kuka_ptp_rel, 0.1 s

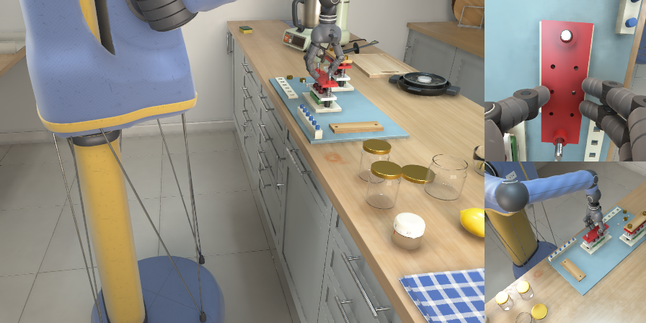R joints 113 20 -117 109 -66 14 12, 710 -22 1061, 1 0 -100, -96 28 -1, 37, tips 0 -30 176, 15 29 178, -15 29 178. Torso joints 777. Base. Camera -206 -1273 1518, 37 79 -48, 91 -42 0

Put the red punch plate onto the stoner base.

GRIP(46.9)
SET_index({index_x 0.0, index_y -1.4, index_z -0.2})
